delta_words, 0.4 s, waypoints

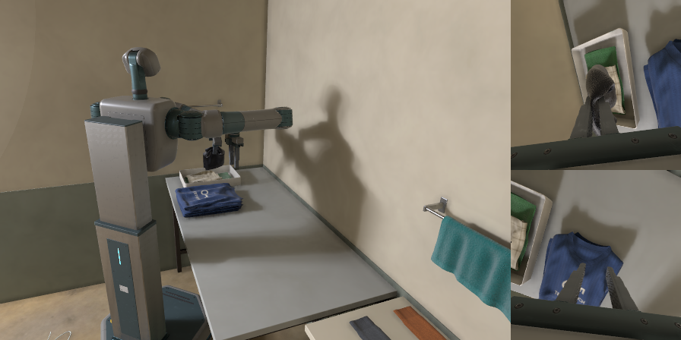R -108 653 1790, 0 100 0, 57 0 -82, 44. L -244 645 1999, -16 82 55, 23 57 -79, 12. Base. Camera 900, 1 36 93, 100 -2 0

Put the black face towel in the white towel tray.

R near 1 tipaway 0 L up 1 near 1 tipaway 0 close 5 B529513552
